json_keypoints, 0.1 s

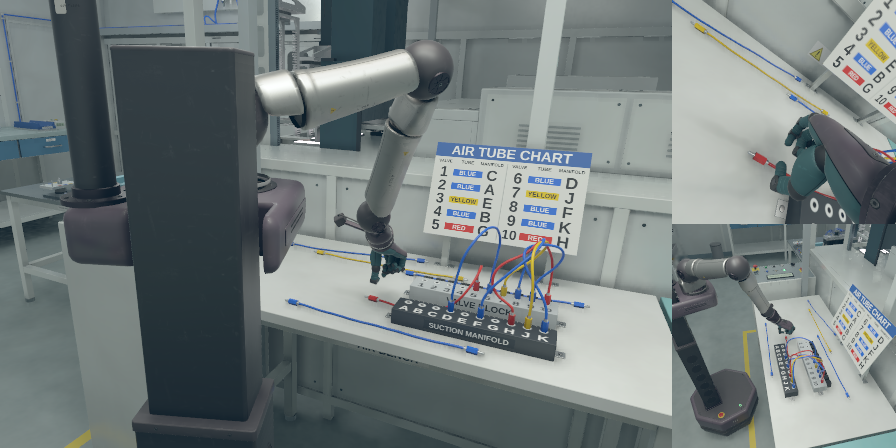R 479 -253 61, 2 4 -100, 90 -44 0, 15, tips 17 26 106, 17 68 108, 6 44 74, -10 41 66, -22 39 60. Base. Camera -658 -224 554, 95 8 -29, 9 -100 2
{"arm": {"points": [476.7, -258.4, 180.4, 463.6, -245.5, 60.6, 494.8, -260.6, 60.6], "thumb": [17.4, 25.9, 106.4], "index": [17.1, 67.6, 108.0], "middle": [6.1, 43.6, 74.0], "ring": [-10.1, 40.5, 66.5], "little": [-21.6, 38.6, 59.9]}, "base": [0.0, 0.0, 0.000]}

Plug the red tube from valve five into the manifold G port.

{"arm": {"points": [475.5, -254.9, 170.7, 462.8, -240.2, 51.0, 494.5, -255.4, 50.9], "index": [17.1, 67.3, 108.0], "middle": [6.6, 43.8, 73.7], "ring": [-10.2, 40.6, 66.5], "little": [-21.3, 38.6, 59.9]}}
